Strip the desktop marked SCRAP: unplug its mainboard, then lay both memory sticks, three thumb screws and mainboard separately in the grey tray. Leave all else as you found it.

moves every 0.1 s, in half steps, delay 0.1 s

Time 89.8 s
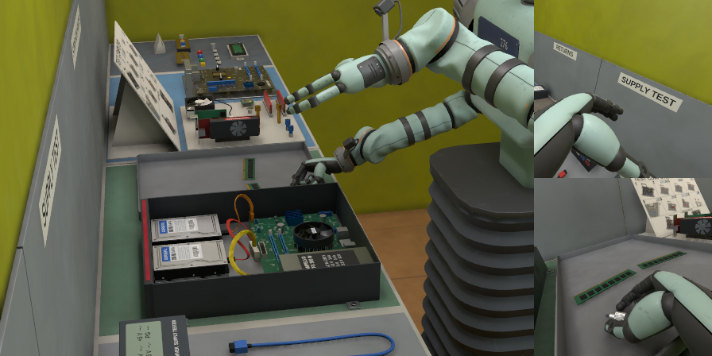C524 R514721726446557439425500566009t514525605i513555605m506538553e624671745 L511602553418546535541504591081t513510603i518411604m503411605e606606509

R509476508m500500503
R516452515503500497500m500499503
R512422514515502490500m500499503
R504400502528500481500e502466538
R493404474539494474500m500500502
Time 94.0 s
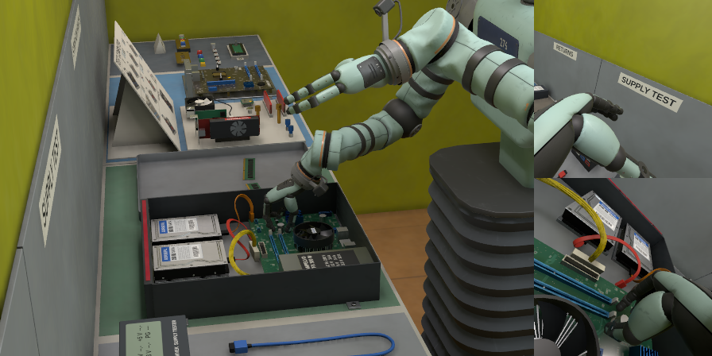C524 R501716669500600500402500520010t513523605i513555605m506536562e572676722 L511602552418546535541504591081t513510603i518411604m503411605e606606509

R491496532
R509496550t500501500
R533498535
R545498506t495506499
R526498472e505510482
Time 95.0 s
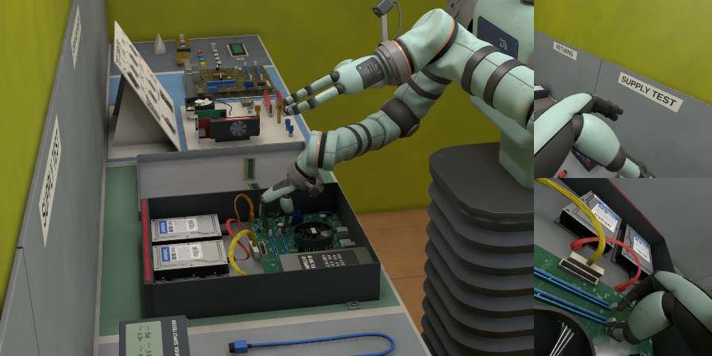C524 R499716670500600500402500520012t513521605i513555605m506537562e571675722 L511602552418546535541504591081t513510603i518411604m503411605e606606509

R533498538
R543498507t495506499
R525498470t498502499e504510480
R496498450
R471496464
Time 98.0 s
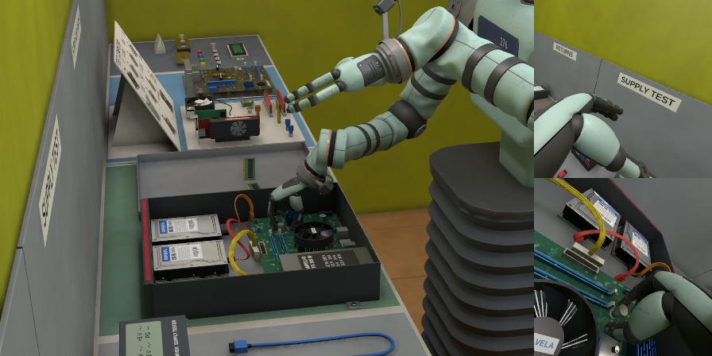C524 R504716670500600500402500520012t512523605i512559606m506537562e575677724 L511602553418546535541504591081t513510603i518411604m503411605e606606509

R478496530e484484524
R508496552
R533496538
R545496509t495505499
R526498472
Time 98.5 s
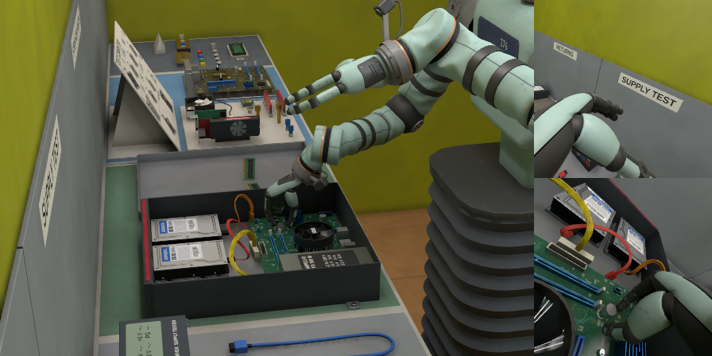C524 R504715676500600500402500520011t514522605i513555605m506537562e575675728 L511602553418545535541504591081t513510603i518411604m503411605e606606509

R496500450t499500500
R470498463i501499500
R459498493i501493499
R478496530e484484524
R508496552i500499500
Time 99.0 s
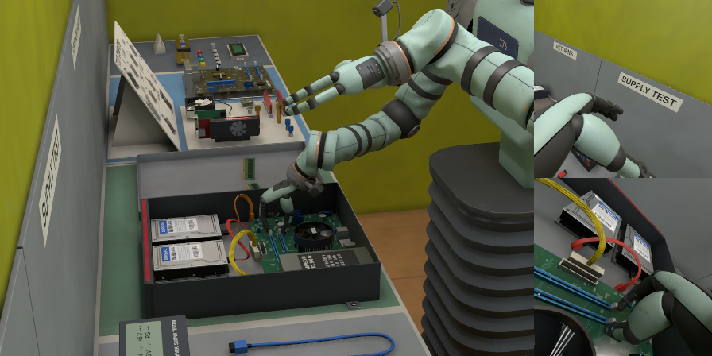C524 R499716670501600500402501520012t512522605i513556606m506537562e572676722 L511602552418546535541504591081t513510603i518411604m503411605e606606509

R533496538t499503499
R545498509t496506498
R526498472t499502499
R496498450
R470498463
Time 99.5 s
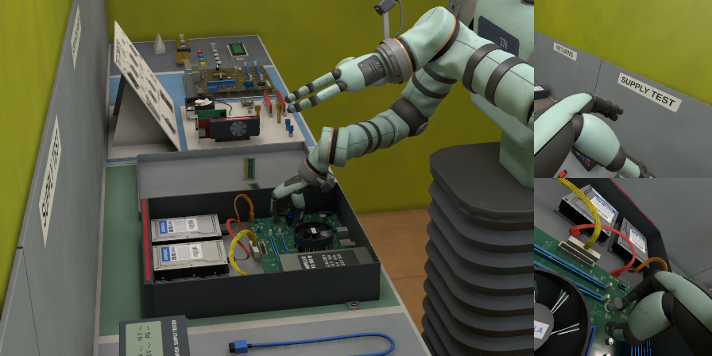C524 R505716671500600500402500521013t513524604i512562606m506537562e575677724 L511602553418546535541504591081t513510603i518411604m503411605e606606509

R459498493i501493498
R478496530i500498499e484484524
R506496553
R533496538
R545496509t495506499
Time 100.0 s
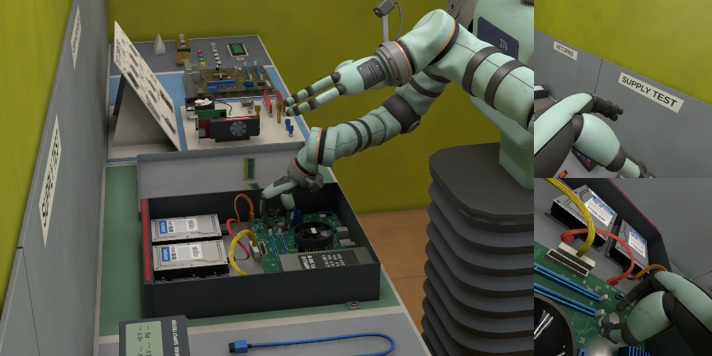C524 R501715675500600500402500520013t515520605i513555605m506537562e573674727 L511602552418545535541504591081t513510603i518411604m503411605e606606509

R526498472t499502500
R496500450
R470498463
R459498493i501493499
R478496530e486484526
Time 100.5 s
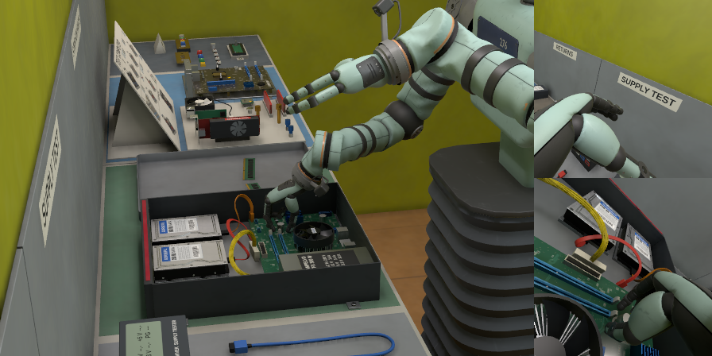C524 R501716669501600500402501520011t512523604i512556605m506537562e573676722 L511602552418546535541504591081t513510603i518411604m503411605e606606509

R506496553i500499500
R533496538
R545498509t495506499
R526498472t499502499
R499498450t500501500
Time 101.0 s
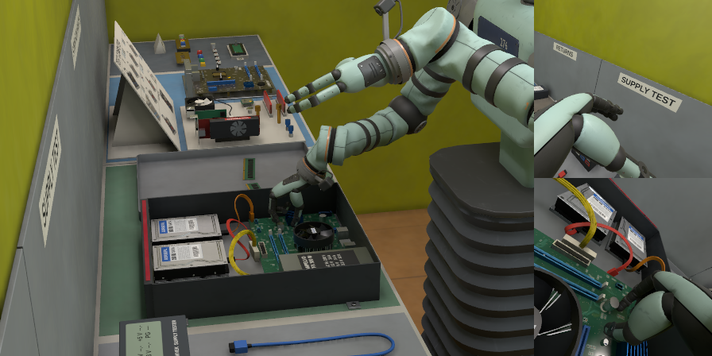C524 R506716674500600499402500520010t512523605i512555605m506537562e576675728 L511602553418546535541504591081t513510603i518411604m503411605e606606509

R483498459
R480498483i501492499
R487496501i501497500
hold
Ri500502501
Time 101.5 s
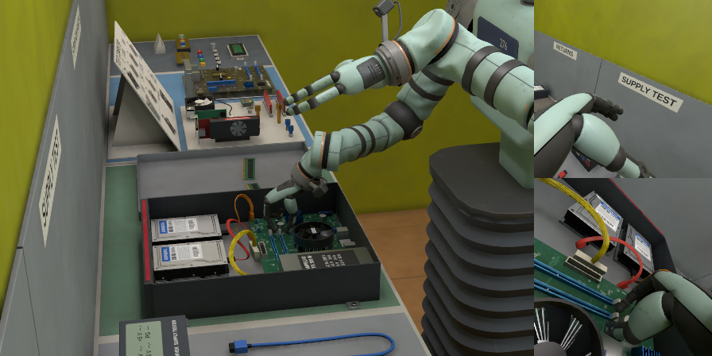C524 R502716669500600500402500520009t513523605i513553605m506537562e573676722 L511602552418545535541504591081t513510603i518411604m503411605e606606509

Ri500503500
hold
hold
R490498504i499504501
R479496510
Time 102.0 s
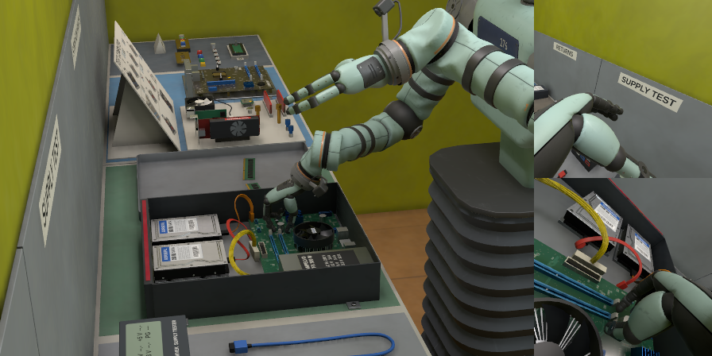C524 R502716669500600500402500520009t513524605i513553605m506537562e573676722 L511602552418546535541504591081t513510603i518411604m503411605e606606509

R491498532e494488527
R509498550i500501500
R532498536i500499500
R543498507t494506499
R526498472t498502499
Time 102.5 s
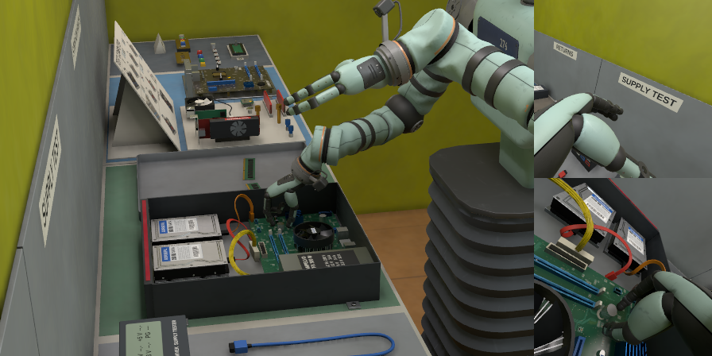C524 R505716675500600500402500520011t513523605i512556606m506537562e576676728 L511602552418546535541504591081t513510603i518411604m503411605e606606509

R498498452
R473498466t501500500i501497499
R461498495i502493498
R478496530i501498499e486484526
R506496553
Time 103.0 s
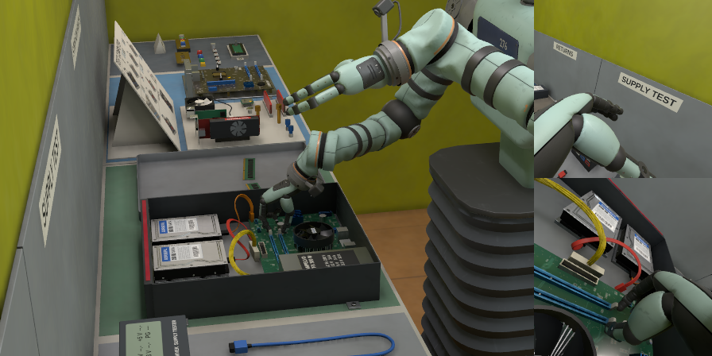C524 R499716671501600500402501520012t514521605i513555605m506537562e571675724 L511602552418546535541504591081t513510603i518411604m503411605e606606509

R533496538
R545498509t494505499i499500501
R526498472t498502499
R496498450
R470498463
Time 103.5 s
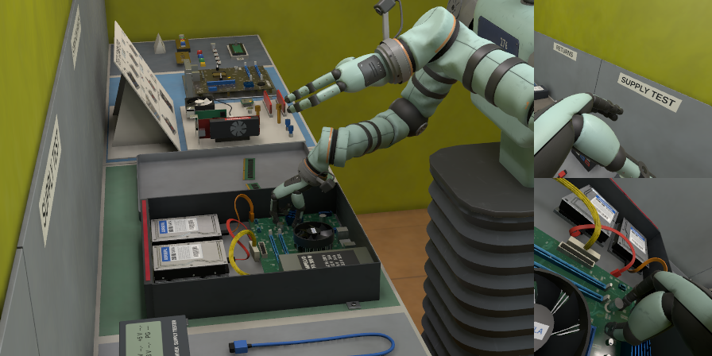C524 R505716671500600500402500520013t512524604i512561607m506537562e575677724 L511602553418546535541504591081t513510603i518411604m503411605e606606509

R461498495i501493498
R479496531i501498499e487484525
R506496553
R533496538t499502500
R543498507t496506499
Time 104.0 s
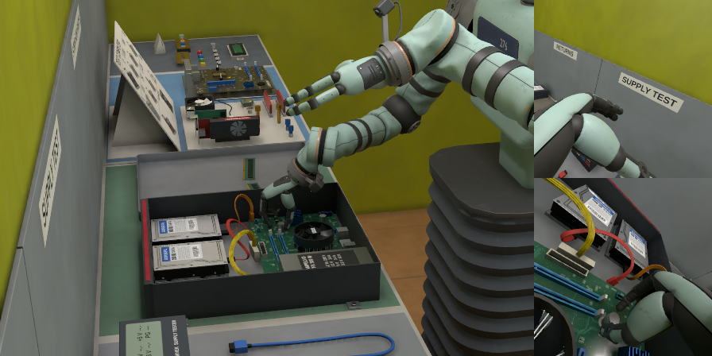C524 R501715675500600500402500520013t514520605i513555605m506537562e573674727 L511602552418545535541504591081t513510603i518411604m503411605e606606509

R525498470t499502500
R496498450
R471498464
R461498495i501493499e465486493
R478496530i500498500e484484524
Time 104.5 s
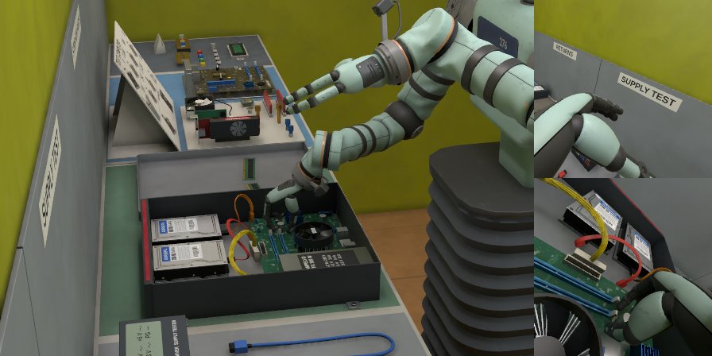C524 R500716669501600500402501520010t513523604i513556605m506537562e571675722 L511602552418546535541504591081t513510603i518411604m503411605e606606509

R506496553
R533496538
R543498507t497505499
R525498470
R496498450
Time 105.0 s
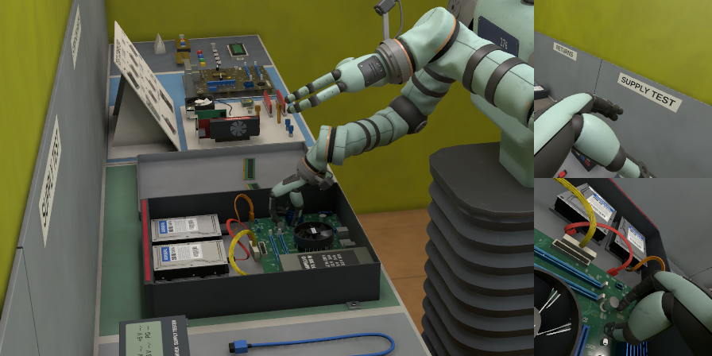C524 R506715674500600500402500520011t513523604i512557606m506537562e576676726 L511602553418546535541504591081t513510603i518411604m503411605e606606509

R471498464
R461498495i501494499e465486493
R479496531
R506496553
R532498536i500501500
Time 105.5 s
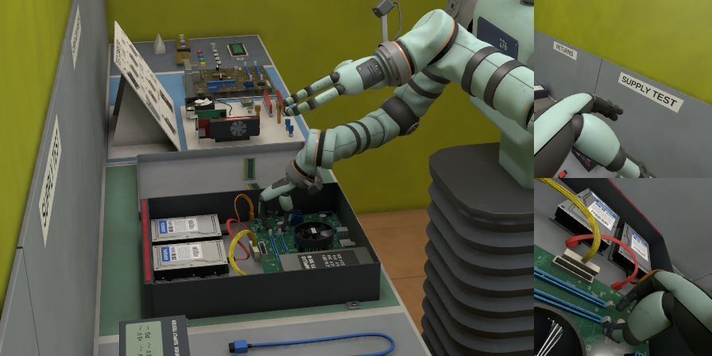C524 R500715674501600500402501520014t514519605i513555605m506537562e573674727 L511602552418545535541504591081t513510603i518411604m503411605e606606509

R542498506
R525498470
R498498452
R473498466i500497500e467496471
R460498497e464486495
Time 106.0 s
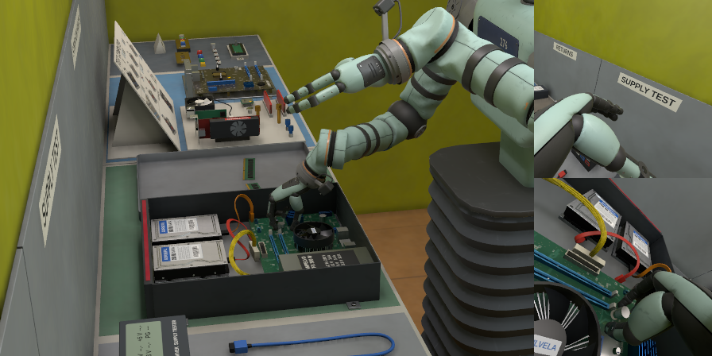C524 R504716669500600500402500520012t513523604i512559606m506537562e575677723 L511602553418546535541504591081t513510603i518411604m503411605e606606509

R478496533
R506496553
R532498536
R544498504
R526498469
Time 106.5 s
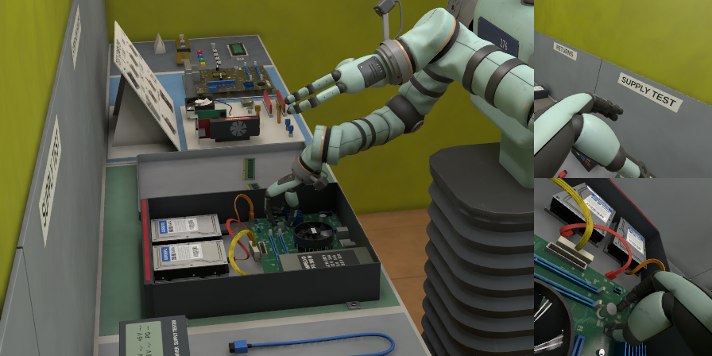C524 R504715676500600500402500520011t513523604i512555606m506537562e575675728 L511602553418545535541504591081t513510603i518411604m503411605e606606509

R499498450
R483498462e475498471
R479498489
R490496516i501498499
R502496527
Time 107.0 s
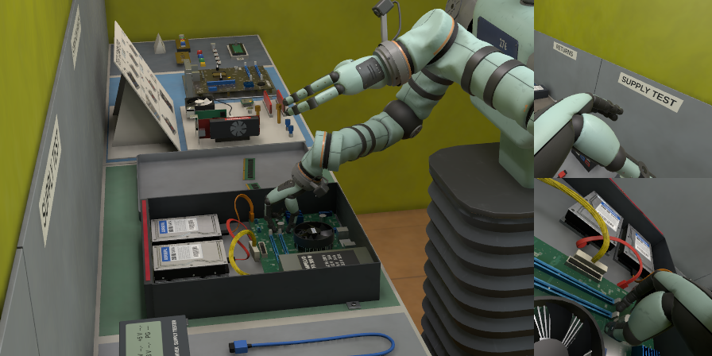C524 R502716669501600500402500520009t513523604i513554605m506537562e573676722 L511602552418546535541504591081t513510603i518411604m503411605e606606509

R504498520i500501500
hold
R503498503
hold
Rt500502500i500497500
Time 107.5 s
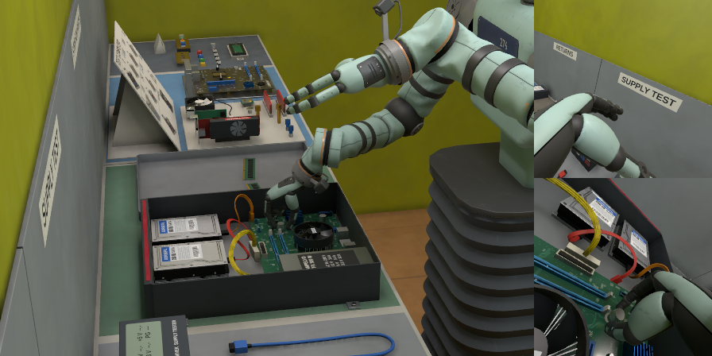C524 R503716672500600500402500520010t513524604i513555605m506537562e574676725 L511602552418546535541504591081t513510603i518411604m503411605e606606509

Rt500504500i500495500
Rt500504500
Rt500504500
Rt500504500i500500499
Rt500501500i500497499
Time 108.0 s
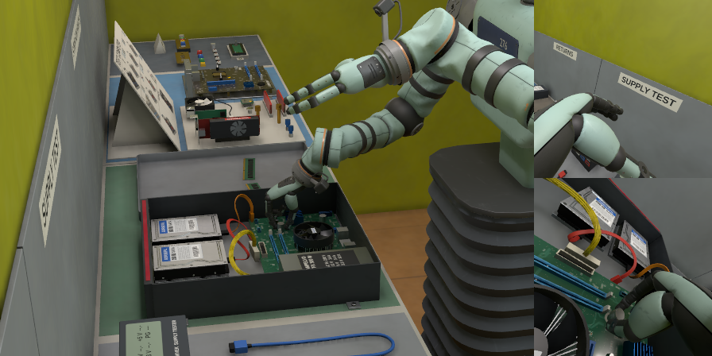C524 R503716672500600500402500520004t513528605i513552606m506537562e574676725 L511602552418546535541504591081t513510603i518411604m503411605e606606509

Rt500505498i501492498m500500499
Rt501509496i502487496m500500497
Rt501513495i502485495
Rt501512496m500500497
Rm500500497
hold
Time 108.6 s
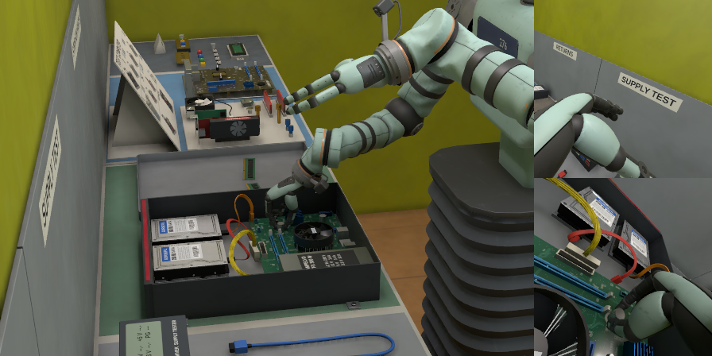C524 R503716672500600500402500520002t513529604i513551605m506537559e574676725 L511602552418546535541504591081t513510603i518411604m503411605e606606509

Rm500500497
R501496502500496500500
R501496502500484500500
R503494500500472500500m500500498
R501492502500466500500
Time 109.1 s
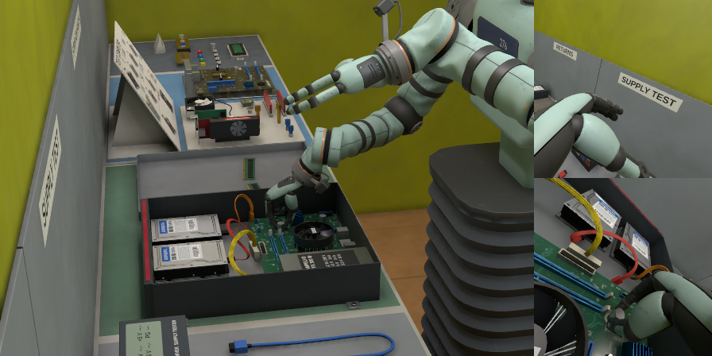C524 R503715672500600500401500515002t513529604i513551605m506537556e573675727 L511602552418546535541504591081t513510603i518411604m503411605e606606509

R501488502500466500500e483470541
R501482502497478500500m500501498
R501482502
R501488502500500500500
hold
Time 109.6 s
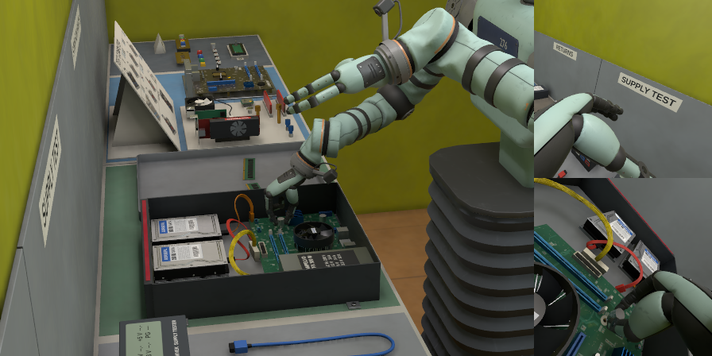C524 R503712672500600500400500492003t513529604i513550605m506538553e570669735 L511602553418546535541504591081t513510603i518411604m503411605e606606509

hold
hold
R501470502497504503500
R504440505492510507500
R508422515487518509500
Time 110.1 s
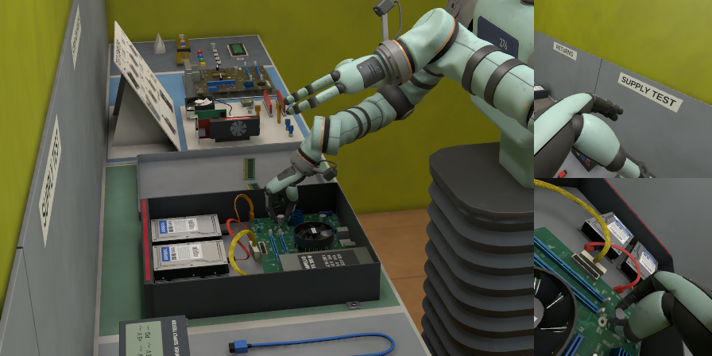C524 R502710672499600499400499493003t513529604i513550605m506538553e570669735 L511602552418546535541504591081t513510603i518411604m503411605e606606509

R514418528481524511500
R527444559476532513500
R541476589471538512500e588496561
R546492604468542512500e607488568
R547500608468542512500e615484556
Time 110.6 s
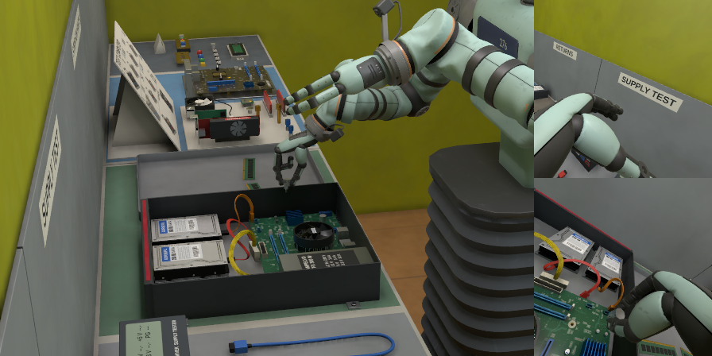C524 R509694687485596478403490524003t513529604i513550605m506538553e590669748 L511602552418545535541504591081t513510603i518411604m503411605e606606509

R541506610468540512500e619474548
R531510611467536513500e614466539
R515518612466528516500e594462532
R501530611466522516500e572464525
R493534610466518516500
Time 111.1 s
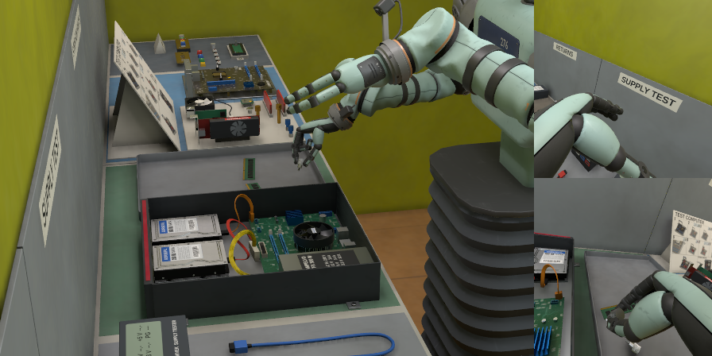C524 R515696714466584458417493555003t513529604i513550605m506538553e614661758 L511602553418545535541504591081t513510603i518411604m503411605e606606509

R489536606466514516500
R492550584469512516500
R496564559475510517500
R497568530482506513500
R500564506489502509500
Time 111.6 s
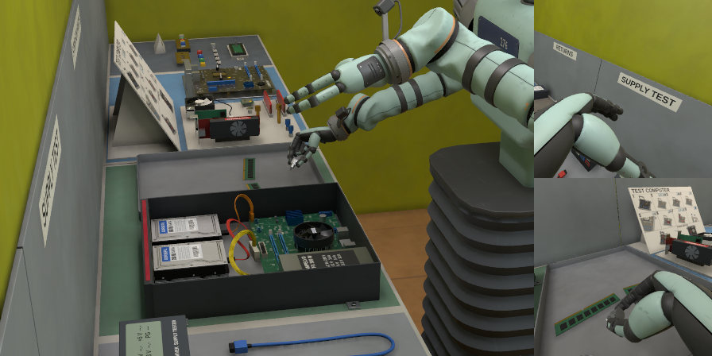C524 R512709739449562441425500566003t513529604i513550605m506538553e621658759 L511602553418546535541504591081t513510603i518411604m503411605e606606509

R502548499
R502530499
R502512499
R502500499
R502498499
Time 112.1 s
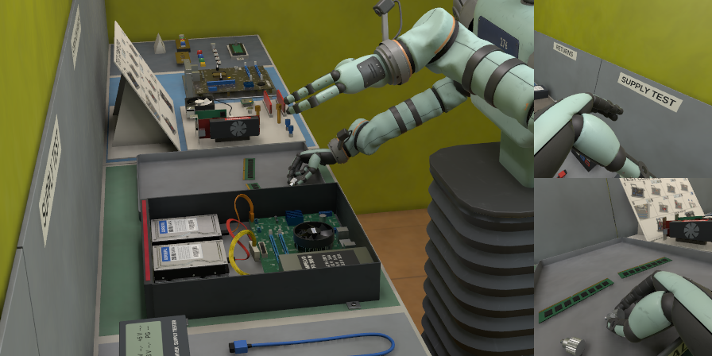C524 R512721739446557439425500566003t513529604i513550605m506538553e618663755 L511602553418546535541504591081t513510603i518411604m503411605e606606509

hold
hold
hold
hold
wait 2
Rt501506498i501493498
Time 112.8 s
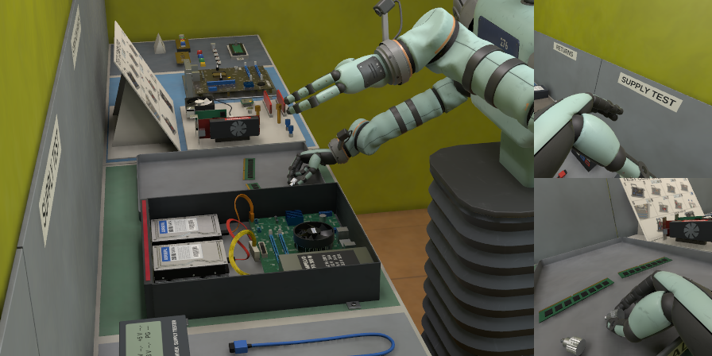C524 R512721739446558439425500566003t513529604i513550605m506538553e618664755 L511602553418546535541504591081t513510603i518411604m503411605e606606509

R500496500t499500500i500499500
Rt500499500i500501500
Rt500499500i500502500
Rt500498500i500502500
Rt500498500i500502500
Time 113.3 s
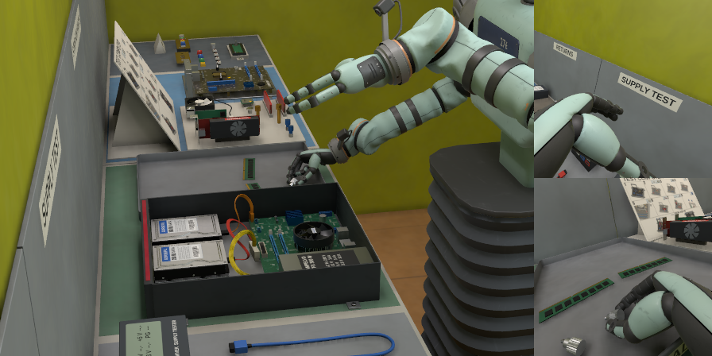C524 R512721739446558439425500566007t513526604i513553606m506538553e618663755 L511602553418546535541504591081t513510603i518411604m503411605e606606509

hold
R503496500i500502500m500500502
R504492502t500499500m500498506
R508474509t500499500m499499507
R514450517503500497500m499498504
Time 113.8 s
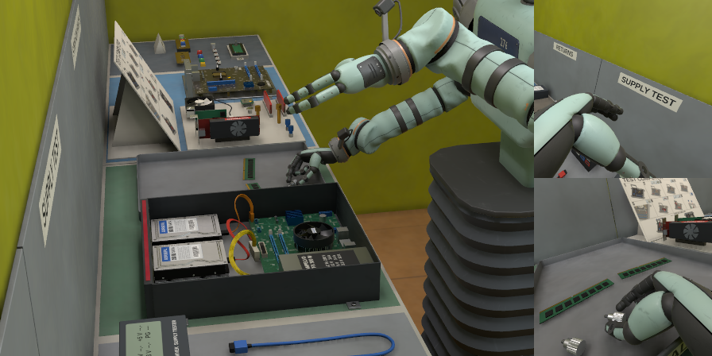C524 R512718740446558439425500566009t513524604i513555606m506536558e619662756 L511602553418546535541504591081t513510603i518411604m503411605e606606509

R512420514516500488500m500499503
R506398498530500476500m500500502e508442543
R505404464533504468500m500500502e489460533
R509426428535508467500e467496511
R515456402530510468500m500501501
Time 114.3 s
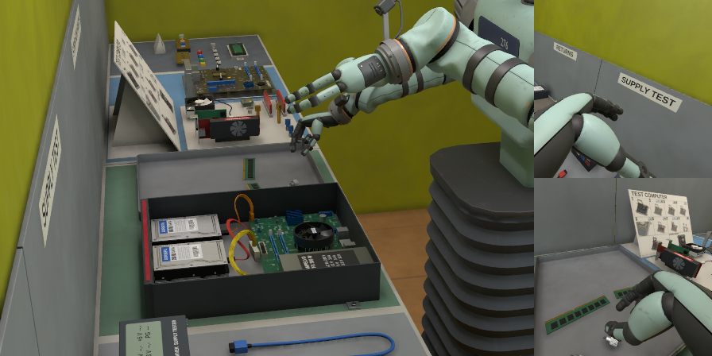C524 R515699737458579455427500568009t513524604i513556606m505536561e621652764 L511602553418546535541504591081t513510603i518411604m503411605e606606509

R516480385525512470500m500501501
R518492378523514472500m500501501
R518492375522514473500
R518492372522512473500
R517498374523512472500
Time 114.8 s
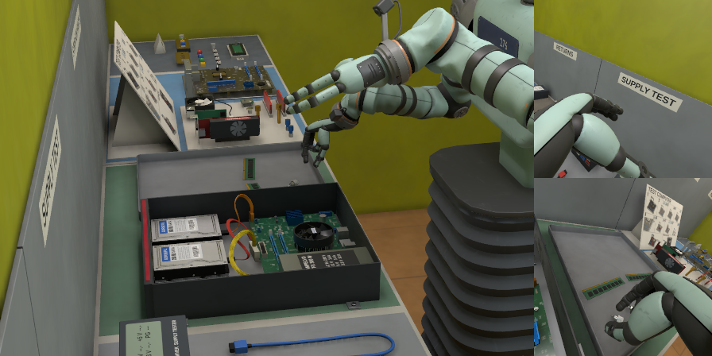C524 R522695703480596483437500578009t513524604i513556606m505537562e601678736 L511602553418546535541504591081t513510603i518411604m503411605e606606509

R515516386522512473500
R511534403517510474500e476524364
R508540437514508480500e484508418
R506538468507504486500
R504524489502502493500
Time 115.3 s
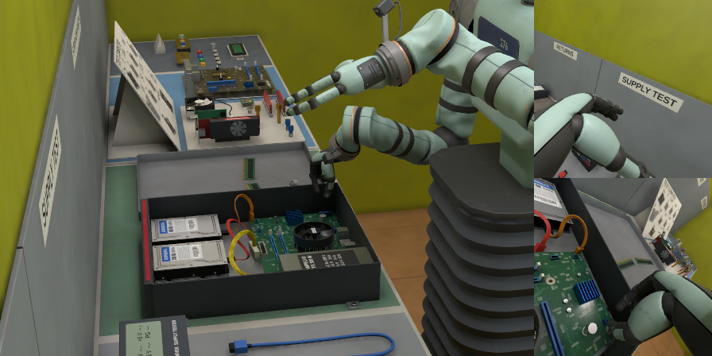C524 R525704682499600500445500583009t513524604i513556606m505537562e596686704 L511602552418546535541504591081t513510603i518411604m503411605e606606509

hold
hold
hold
R501520502
R501542502
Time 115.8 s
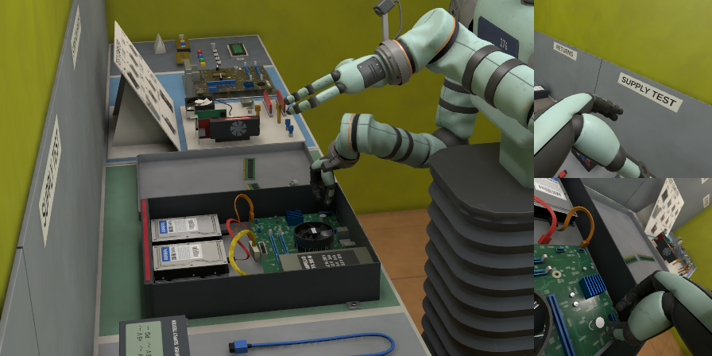C524 R525705681500600500445500583009t513524604i513556606m505537562e596686703 L511602552418545535541504591081t513510603i518411604m503411605e606606509

R503546503
R501540504e494496529
R501522504
hold
R503498500
